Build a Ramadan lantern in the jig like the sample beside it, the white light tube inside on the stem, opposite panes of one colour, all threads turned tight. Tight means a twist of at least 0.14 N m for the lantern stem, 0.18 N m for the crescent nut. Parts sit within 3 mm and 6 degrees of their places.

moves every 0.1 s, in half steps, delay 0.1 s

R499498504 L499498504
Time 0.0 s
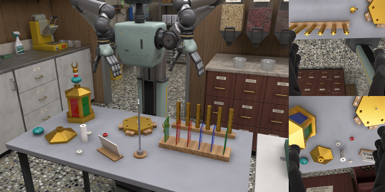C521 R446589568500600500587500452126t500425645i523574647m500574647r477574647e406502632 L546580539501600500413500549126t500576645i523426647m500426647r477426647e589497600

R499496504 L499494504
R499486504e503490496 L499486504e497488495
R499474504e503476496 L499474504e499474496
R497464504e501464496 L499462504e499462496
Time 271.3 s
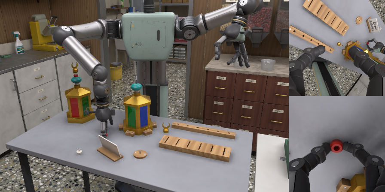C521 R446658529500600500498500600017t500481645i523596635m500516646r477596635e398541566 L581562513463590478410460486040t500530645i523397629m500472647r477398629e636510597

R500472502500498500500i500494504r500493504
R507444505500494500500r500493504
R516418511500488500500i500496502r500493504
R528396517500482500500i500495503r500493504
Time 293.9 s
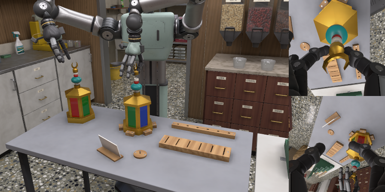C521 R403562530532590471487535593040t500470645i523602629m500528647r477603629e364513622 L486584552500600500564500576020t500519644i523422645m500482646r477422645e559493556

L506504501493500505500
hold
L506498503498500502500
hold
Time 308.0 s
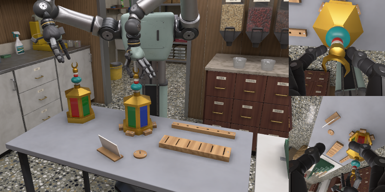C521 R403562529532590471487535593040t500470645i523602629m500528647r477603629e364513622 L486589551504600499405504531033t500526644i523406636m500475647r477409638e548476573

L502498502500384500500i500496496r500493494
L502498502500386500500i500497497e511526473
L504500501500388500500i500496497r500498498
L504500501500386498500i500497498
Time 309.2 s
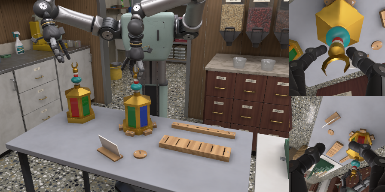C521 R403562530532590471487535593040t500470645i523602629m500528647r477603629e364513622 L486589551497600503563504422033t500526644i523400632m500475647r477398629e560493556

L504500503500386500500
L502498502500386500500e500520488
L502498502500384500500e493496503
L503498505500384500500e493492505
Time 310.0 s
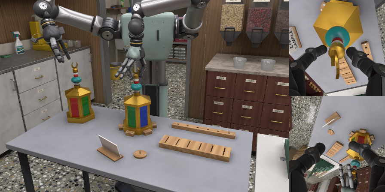C521 R403562530532590471487535593040t500470645i523602629m500528647r477603629e364513622 L486589551497600497577504563033t500526644i523400632m500475647r477398629e560498553

hold
L503498505500502500500i500497497m500502500
L503498505500504500500t500496501m500505500
L501498504500508502500m500505500
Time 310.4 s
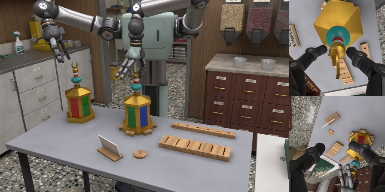C521 R403562529532590471487535593040t500470645i523602629m500528647r477603629e364513622 L486589551497600497576504564032t500526644i523400632m500476647r477398629e560498553

L501500504500512502500t500496500i500497497m500505500
L502500502500528500500t500495500m500505500e497492506
L504498503500550500500t500494500m500501500
L504498503500578500500t500496499m500506498
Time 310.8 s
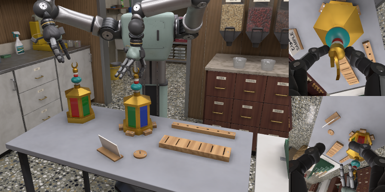C521 R403562529532590471487535593040t500470645i523602629m500528647r477603629e364513622 L486590552497600498584504555024t500522645i523401632m500480647r477398629e561497554

L504498503500600500500t500489496i500499499m500518493r500502502e499486508
L502498500500612500500t500482492i500502501m500530486r500504504
L502498500500612500500t500480491i500505504m500532484r500506505e492480513
L502498500500614500500t500479490i500505504m500533483r500506505
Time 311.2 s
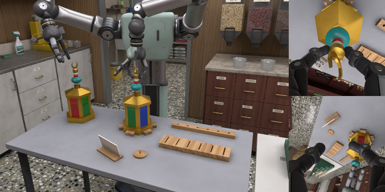C521 R403562529532590471487535593040t500470645i523602629m500528647r477603629e364513622 L486590552496600501599504489020t500520645i523403634m500482647r477399631e561494556

L502498502500612502500t500479491i500503502r500506505e487478516
L502498502500614502500i500502502r500507505
L500498502500614500500i500502501m500532484r500507505
L500498502500614500500i500502501r500507504e476476520
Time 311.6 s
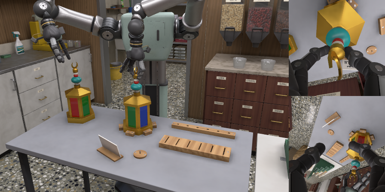C521 R403562529532590471487535593040t500470645i523602629m500528647r477603629e364513622 L487590552498600504558504418020t500519645i523409639m500482647r477407637e559489559

L500498502500612500500r500507504
L499498504500612502500r500507504
L499498504500614502500r500507504e475474526
L501498504500614502500
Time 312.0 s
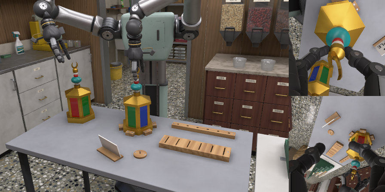C521 R403562529532590471487535593040t500470645i523602629m500528647r477603629e364513622 L487590551501600504477505403020t500519645i523415643m500482647r477415642e554484563

L501498504498612500500
L501498504498612500500
L501498504500614500500e476476533
L501498504502614500500
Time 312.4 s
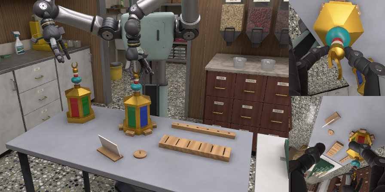C521 R403562529532590471487535593040t500470645i523602629m500528647r477603629e364513622 L486590551504600502412504453020t500519645i523416643m500482647r477420644e549478570

L501498504500614500500
L503500505500612502500e483480532
L503498505500614502500
L503498505500612500500e494492513
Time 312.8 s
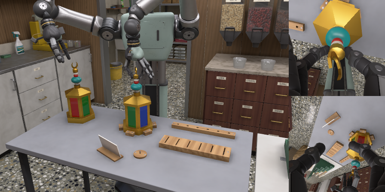C521 R403562529532590471487535593040t500470645i523602629m500528647r477603629e364513622 L486590551504600499407504536020t500519645i523416643m500482647r477420644e545473577

L503500505500612500500
L504500503500612500500e507500497
L504498503500614500500
L504500503502614500500
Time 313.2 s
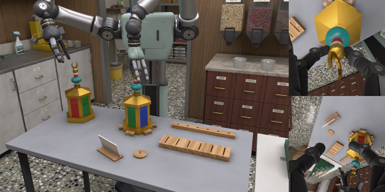C521 R403562529532590471487535593040t500470645i523602629m500528647r477603629e364513622 L486590551502600496464505593020t500519645i523416643m500482647r477420644e545471580

L504500503500604500500
L504498501500564500500
L504498501500524500500
hold
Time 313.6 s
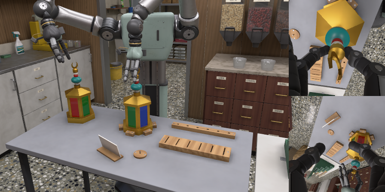C521 R403562530532590471487535593040t500470645i523602629m500528647r477603629e364513622 L486590552499600496534504594020t500519645i523416643m500482647r477420644e545470583

hold
hold
hold
L504500501500498500500t500489496i500498499m500517493
L504500501500492500500t500501500i500499500m500501500
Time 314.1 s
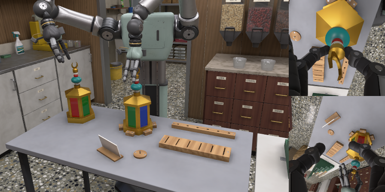C521 R403562530532590471487535593040t500470645i523602629m500528647r477603629e364513622 L486590552499600496535504593020t500519645i523416643m500482647r477420644e545469583

L504498501500478500500m500499500
L504500501500458500500
L502500502500428500500t500500499i500501500
L502498502500400500500t500501500i500499500m500499500r500499499
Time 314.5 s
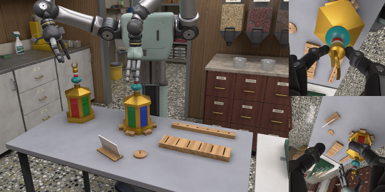C521 R403562530532590471487535593040t500470645i523602629m500528647r477603629e364513622 L487590551500600496512504599024t500522645i523415643m500480647r477420644e545470581

L502498502500388500500t500504500i500497498m500495500r500495497
L502498502498386500500t500505500i500489493m500495500r500486492e504518474
L502498502498386500500i500488492r500484490
L502498502500386500500t500501500i500490493m500499500r500487491
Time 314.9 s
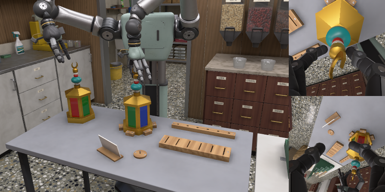C521 R403562529532590471487535593040t500470645i523602629m500528647r477603629e364513622 L487590551503600497435504575032t500526645i523409639m500476647r477411639e547474576

L502500502500388500500i500494495r500491493e507522471
L504500503500386500500i500495496r500494495
L502498502500386500500i500495495r500496496
L502498502500386500500i500496496e511524473
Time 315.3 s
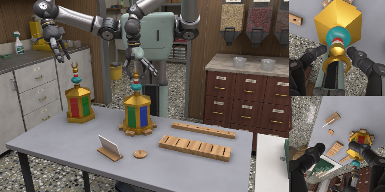C521 R403562529532590471487535593040t500470645i523602629m500528647r477603629e364513622 L486590551504600501401504490034t500526645i523400631m500475647r477399631e550480568

L504498503500386500500
L504498503498386500500i500496496
L502500502500388500500i500496496
L502500500500386500500r500499500e514528476
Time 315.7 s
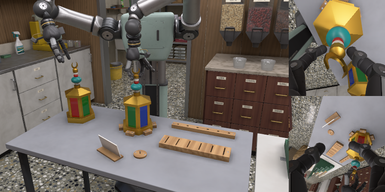C521 R403562530532590471487535593040t500470645i523602629m500528647r477603629e364513622 L486590551503600503434504425033t500526645i523402633m500475647r477398629e553484563

L504498501500384500500
L504498503500386500500
L503500505500388500500i500496496e513526480
L504498503500386500500
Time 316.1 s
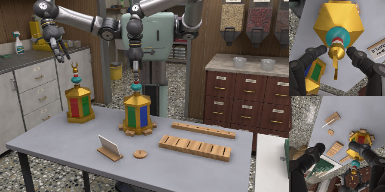C521 R403562529532590471487535593040t500470645i523602629m500528647r477603629e364513622 L486590551499600504514504401033t500526645i523402633m500475647r477397629e558490558

L502498502500386500500
L504500503500384500500e507524483
L504500503500386500500i500496496
L501498504500388500500
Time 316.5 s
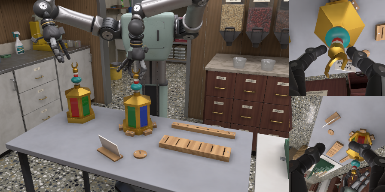C521 R403562529532590471487535593040t500470645i523602629m500528647r477603629e364513622 L486590551497600502584504446033t500526645i523402633m500475647r477397629e561495555

L501498504502386500500i500494494e498502500
L502498502500386500500e495490507
L503498505500384500500
L501498504500394500500i500496496e492504497
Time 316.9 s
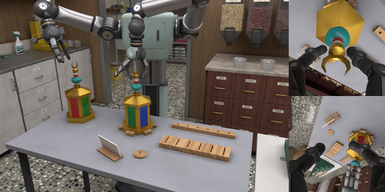C521 R403562530532590471487535593040t500470645i523602629m500528647r477603629e364513622 L486590551496600499596504528033t500526645i523401632m500475647r477397629e561497554

L502500502500434500500
hold
hold
hold
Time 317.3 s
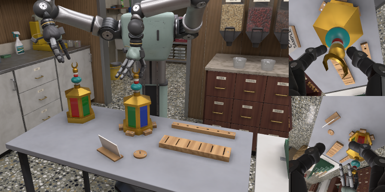C521 R403562529532590471487535593040t500470645i523602629m500528647r477603629e364513622 L486590552497600497577504563033t500526645i523401633m500475647r477397629e560497553

Lt500498500i500496496m500503500
L504498501500504500500t500495500m500506500
L504498501500508500500t500495500m500506500
L504498501500512500500t500495500m500506500
L504498503500528500500t500495500m500506500e501490506
